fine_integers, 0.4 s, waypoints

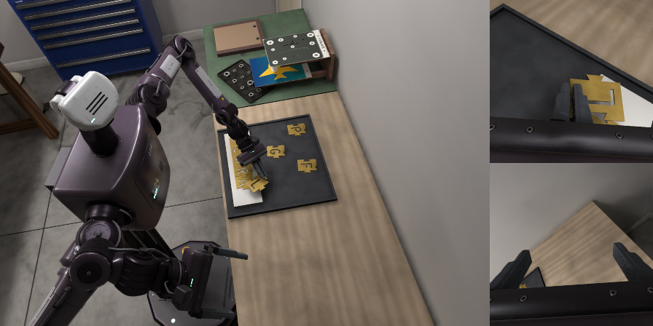R 404 -309 1432, 79 11 -60, -20 -89 -42, 110. L 407 250 980, 48 -59 -65, -75 -66 5, 3. Base. Camera 524 -518 2194, -13 56 -82, 99 8 -10
40386,-30877,143198,-25161,5361,-12016,11000,40659,24955,97987,23417,-10266,10398,349,0,0,0

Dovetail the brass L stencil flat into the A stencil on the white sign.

40377,-30892,143197,-25151,5367,-12004,11000,37887,21263,97099,19760,-14457,8579,34,1,-14,-2
